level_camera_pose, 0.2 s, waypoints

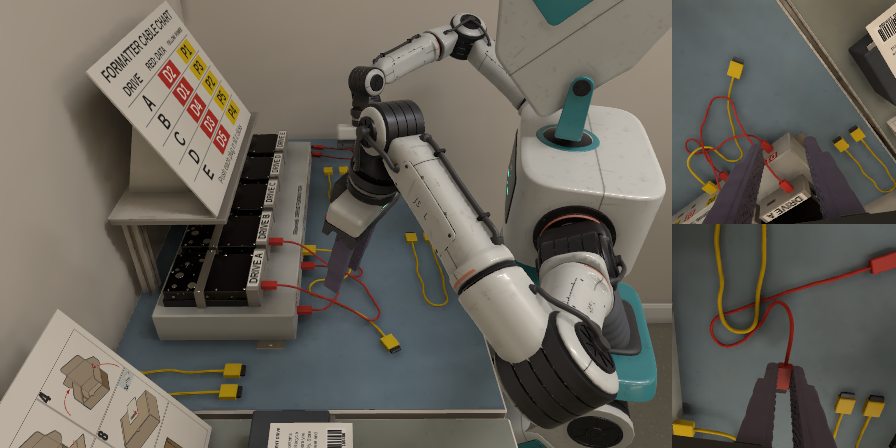R 61 655 986, 1 96 -26, 100 0 1, 14. L 4 511 570, -22 97 14, -53 0 -85, 44. Base. Camera 722, -1 60 80, 100 1 0
R515664497501596474600500501014 L501628392478597514447500415044 B500500500

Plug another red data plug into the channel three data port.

R511664493492596475595500468000
